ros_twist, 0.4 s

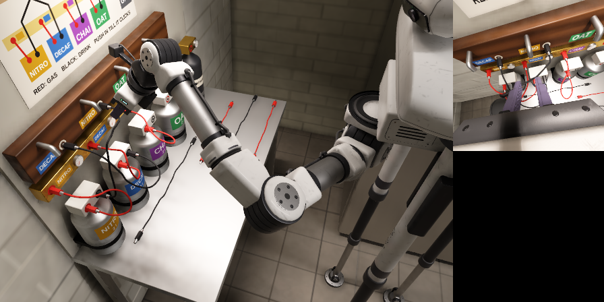R 829 151 463, 65 0 -76, -1 -100 -1, 28. Base. Camera 357 671 987, 25 -64 -73, -95 -32 -4

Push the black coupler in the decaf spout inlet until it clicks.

twist: {linear: {x: 0.096, y: 0.158, z: -0.030}, angular: {x: 0.00, y: 0.00, z: 0.00}}
gripper: {position: 0.028}
cmd_vel: {linear: {x: 0.000, y: 0.000}, angular: {z: 0.000}}
